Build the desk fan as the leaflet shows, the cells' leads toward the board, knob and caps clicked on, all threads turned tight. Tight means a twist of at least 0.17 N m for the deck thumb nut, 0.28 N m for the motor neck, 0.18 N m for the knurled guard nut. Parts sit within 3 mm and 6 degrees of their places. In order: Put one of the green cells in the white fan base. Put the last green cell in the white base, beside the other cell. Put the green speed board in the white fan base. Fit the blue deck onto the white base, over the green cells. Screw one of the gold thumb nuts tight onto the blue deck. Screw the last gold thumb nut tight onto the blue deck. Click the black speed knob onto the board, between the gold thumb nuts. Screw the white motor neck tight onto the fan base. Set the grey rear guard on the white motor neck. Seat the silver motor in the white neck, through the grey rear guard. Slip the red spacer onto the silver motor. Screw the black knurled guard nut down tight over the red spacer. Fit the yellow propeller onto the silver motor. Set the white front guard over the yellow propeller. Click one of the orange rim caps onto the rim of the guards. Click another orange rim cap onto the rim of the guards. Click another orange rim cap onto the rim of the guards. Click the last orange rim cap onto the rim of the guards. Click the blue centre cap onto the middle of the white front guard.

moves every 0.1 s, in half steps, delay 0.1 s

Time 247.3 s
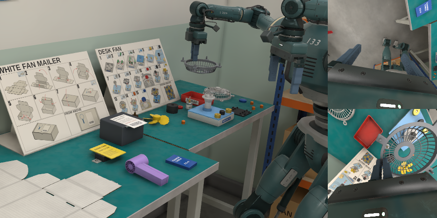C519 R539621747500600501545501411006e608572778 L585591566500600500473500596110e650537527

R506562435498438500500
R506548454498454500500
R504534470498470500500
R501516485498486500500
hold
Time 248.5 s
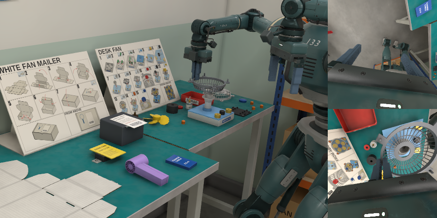C519 R541636733500600500580500440006e603576777 L585591566500600500473499596110e650537527

R506506501
R502510500
R500510500
R500510500
R500510500
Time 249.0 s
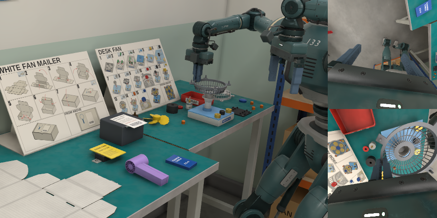C519 R543638733500600499580500439006e604575777 L585591566500600500473499596110e650537527

R500512500
R500512500
R500510500
R500510500
R500510500
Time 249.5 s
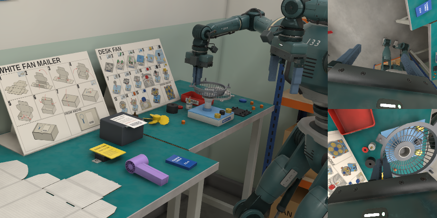C519 R543641733500600499580500439006e603575777 L585591566500600500473499596110e650537527

R500508500
R500508500
R500506500
R500506500
R500508500
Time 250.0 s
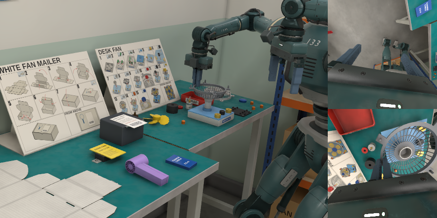C519 R543643733500600499580500439006e603575777 L585591566500600500473499596110e650537527

R500500500
hold
hold
hold
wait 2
R502500500500500500511
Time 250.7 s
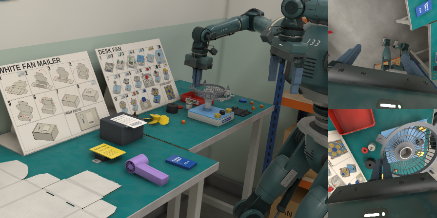C519 R543643733500600499580500439006e603575777 L585591566500600500473499596110e650537527

hold
hold
hold
R500494500
R500480500
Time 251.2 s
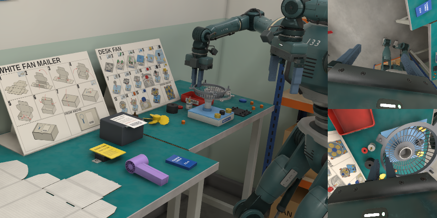C519 R543643733500600499580500439017e603575777 L585591566500600500473499596110e650537527

R497466505500490498526
R490454521495462495500
R484458536489436494500
R477484554485422495500
R474518559483416496500
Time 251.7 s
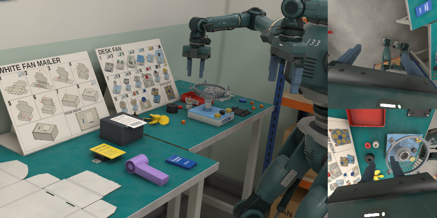C519 R540633739504600494595495469043e605574777 L585591566500600500473499596110e650537527

R481552543481412498500
R488570521482414500500
R497564505482424502500
R501552496482436504500
R502542491486452503500
